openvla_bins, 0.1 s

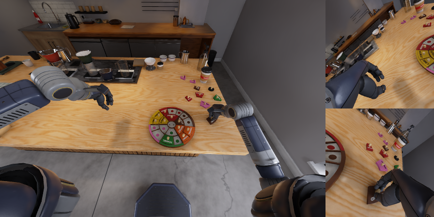R 312 56 684, 0 65 76, 5 -76 65, 7, tips 15 34 125, 24 55 126, 6 57 125, -10 40 66, -22 39 59. L -258 -15 512, 0 65 76, -5 76 -65, 15, tips 15 -32 125, 24 -62 126, 6 -62 125, -9 -40 66, -21 -39 59. Base. Camera 1532, 0 -65 -76

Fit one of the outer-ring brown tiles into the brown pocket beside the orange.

128 126 125 128 128 128 14 128 128 128 128 128 128 128 128 128 128 128 128 128 128 128 128 128 128 128 128 128 40 128 128 128 128 128 128 128 128 128 128 128 128 128 128 128 128 128 128
